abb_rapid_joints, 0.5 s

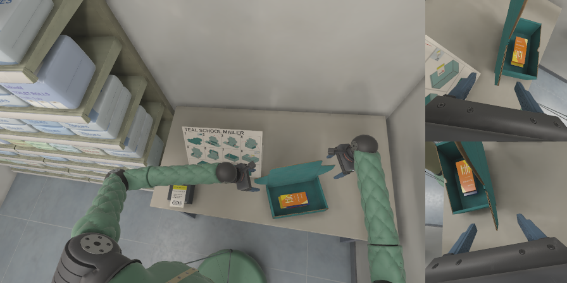R joints 38 30 -40 83 63 -99 -95, 805 -213 186, -19 24 -95, 79 61 0, 88. L joints 23 42 -56 122 37 -66 11, 590 67 184, 32 -42 -85, -79 -62 0, 84. Torso joints 938. Base. Camera 324 -118 1325, 27 36 -89, 50 -84 -19
T_ROB_R: MoveAbsJ [38.3,29.9,-40.3,83.1,62.7,-99.5,-95.0], vmax, fine, tool0;
T_ROB_R: g_MoveTo 87.6;
T_ROB_L: MoveAbsJ [23.4,42.0,-55.6,122.4,36.7,-65.6,11.0], vmax, fine, tool0;
T_ROB_L: g_MoveTo 84.3;
Set_torso [938.4];
Set_base [0.0,0.0,0.0];

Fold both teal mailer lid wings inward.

T_ROB_R: MoveAbsJ [38.2,30.0,-40.2,83.3,62.8,-99.2,-95.6], vmax, fine, tool0;
T_ROB_R: g_MoveTo 47.6;
T_ROB_L: MoveAbsJ [23.2,41.8,-55.7,122.6,35.6,-65.6,11.3], vmax, fine, tool0;
T_ROB_L: g_MoveTo 44.3;
Set_base [-0.1,-0.1,0.0];
